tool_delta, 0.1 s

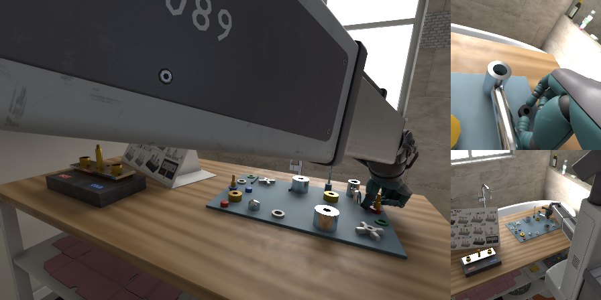R 400 269 537, -10 98 19, 88 0 47, 4, tips 17 31 103, 18 64 104, 6 36 85, -9 31 77, -18 32 69. Base. Camera 273, 1 22 98, 100 -3 0

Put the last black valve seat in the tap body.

R502500492500500500496t500501499i501497499m500498496r500499496l501499497 B500500500
